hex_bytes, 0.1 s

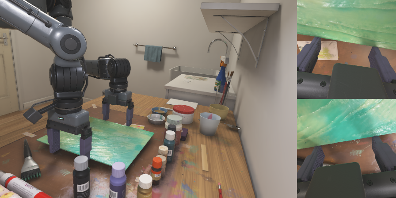R -192 298 434, -1 100 -2, 94 0 -35, 94. L -101 299 675, 0 100 2, -94 0 35, 94. Base. Camera 332, 2 29 96, 100 -8 0

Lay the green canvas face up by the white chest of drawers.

8027247848008008000008068E1783800800800000800800800
